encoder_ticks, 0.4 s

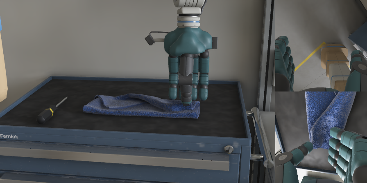R joints -36 87 79 100 -65 19, 174 -714 58, -11 10 -99, 70 -70 -15, 41, tips 0 -35 180, 43 32 183, 14 32 183, -14 32 183, -43 32 183. L joints 49 13 57 15 -104 97, 651 241 98, 0 0 -100, 0 -100 0, 156, tips 0 97 180, 43 -93 183, 14 -93 183, -14 -93 183, -43 -93 183. Torso joints 728. Camera -586 -41 407, 79 -53 -32, -56 -82 -3
1644,3033,2948,3188,1308,2259,41,0,-35,180,43,32,183,14,32,183,-14,32,183,-43,32,183,2609,2197,2692,2219,860,3152,156,0,97,180,43,-93,183,14,-93,183,-14,-93,183,-43,-93,183,728

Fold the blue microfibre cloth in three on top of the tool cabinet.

1619,3053,2961,3212,1328,2260,43,0,-36,180,43,32,183,14,33,183,-14,33,183,-43,32,183,2609,2197,2692,2219,860,3152,156,0,97,180,43,-93,183,14,-93,183,-14,-93,183,-43,-93,183,728
